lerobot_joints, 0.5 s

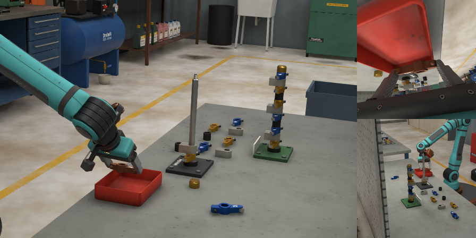R joints -22 -19 138 48 62 -104, 363 277 64, -13 66 -74, -98 -19 0, 82. Camera 1331 -882 615, -55 79 -26, 81 58 5
{"j1.pos": -21.5, "j2.pos": -18.7, "j3.pos": 137.7, "j4.pos": 48.1, "j5.pos": 62.0, "j6.pos": -103.5, "grip.pos": 75}

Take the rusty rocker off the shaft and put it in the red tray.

{"j1.pos": -21.6, "j2.pos": -14.6, "j3.pos": 139.2, "j4.pos": 48.8, "j5.pos": 62.2, "j6.pos": -112.1, "grip.pos": 66}
